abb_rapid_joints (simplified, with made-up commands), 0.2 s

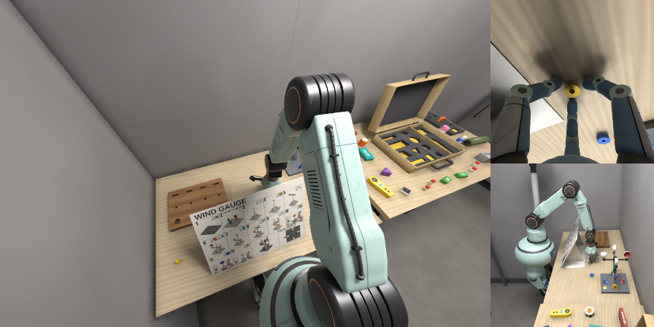R joints 5 43 118 1 14 48, 405 -40 15, 0 0 -100, 59 -81 0, 39, tips 0 -28 147, 23 14 146, -24 14 147. Torso joints 305. Base. Camera 43 189 771, 60 -17 -78, -27 -96 0
MoveAbsJ [5.2,42.8,118.2,1.1,13.6,47.9], v10, fine, tool0;
g_MoveTo 39.0;
Set_thumb [0.0,-27.9,146.6];
Set_index [23.4,13.6,146.2];
Set_middle [-23.8,13.8,146.5];
Set_torso [305.0];
Set_base [0.0,0.0,0.0];

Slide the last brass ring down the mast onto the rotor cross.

MoveAbsJ [5.2,42.7,118.2,1.1,13.5,47.9], v10, fine, tool0;
g_MoveTo 38.5;
Set_thumb [0.0,-26.9,146.5];
Set_index [23.6,13.6,146.2];
Set_middle [-24.4,14.3,146.7];
Set_base [-0.2,0.0,0.0];
